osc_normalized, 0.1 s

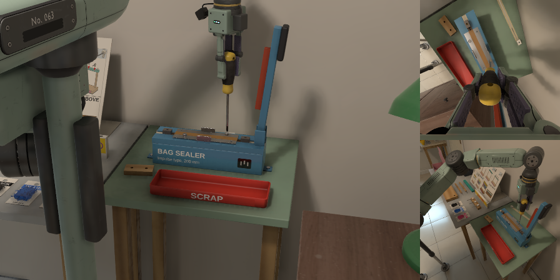R 786 -147 247, -1 -4 -100, 96 -30 0, 30. Base. Camera -449 -498 642, 87 27 -41, 31 -95 3

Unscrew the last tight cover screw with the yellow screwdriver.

[0.006, -0.002, -0.001, 0.003, -0.018, -0.339, 1.00, 0.000, 0.000, 0.000]
